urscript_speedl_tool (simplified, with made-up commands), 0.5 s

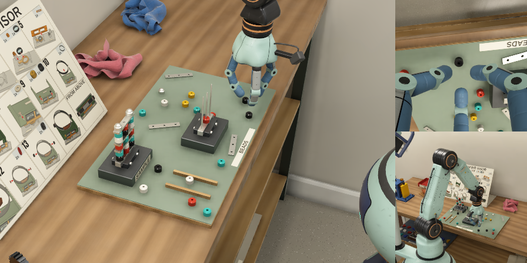R 140 738 1066, 1 100 -1, -84 0 -55, 27, tips 0 -21 147, 19 11 146, -19 11 147. Base. Camera 815, 2 62 78, 100 -4 0

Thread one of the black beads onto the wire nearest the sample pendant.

speedl(in_tool([-0.001, -0.006, 0.044, 0.00, 0.01, 0.02]), a=5)
rq_move(207)
set_thumb([0.000, 0.000, 0.000])
set_index([0.000, 0.000, 0.000])
set_middle([0.000, 0.000, 0.000])
set_base([0.000, 0.000, 0.000])
